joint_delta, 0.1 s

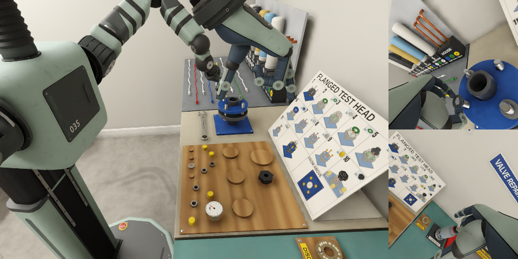R joints 150 21 64 95 71 -20 -18, 508 -104 427, -1 0 -100, 100 1 -1, 61, tips 13 -11 103, 13 89 104, 5 37 62, -9 34 56. L joints 142 46 3 112 45 22 10, 458 471 129, 3 2 -100, -60 -80 -4, 10, tips 14 -23 91, 15 -53 92, 5 -38 53, -8 -36 47. Torso joints 738. Base. Camera 464 -390 573, -14 79 -59, 99 13 -6

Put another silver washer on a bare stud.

R500500500500500500500499t500500500i500499501m500500500r500500500 L492498504501499504506490t500496498i501506498m500500500r500500500 B500500500
